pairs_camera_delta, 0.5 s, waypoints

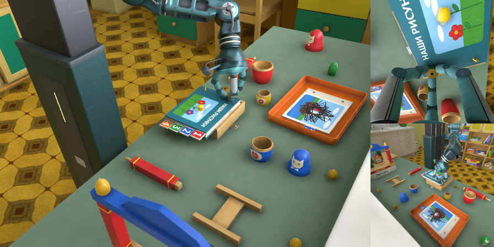R 139 -89 1047, 7 77 63, -10 -62 78, 19, tips 0 -17 151, 15 9 151, -16 9 151. Base. Camera 670, -7 -78 -63

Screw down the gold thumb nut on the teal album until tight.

position x=+0 y=-1 z=-1 rotation rx=+0.9 ry=+10.6 rz=+9.0 grip=-15 thumb thumb_x=+0 thumb_y=+23 thumb_z=-15 index index_x=-27 index_y=-16 index_z=-20 middle middle_x=+31 middle_y=-19 middle_z=-24 | base forward=+0 left=+0 turn_left=+0.0
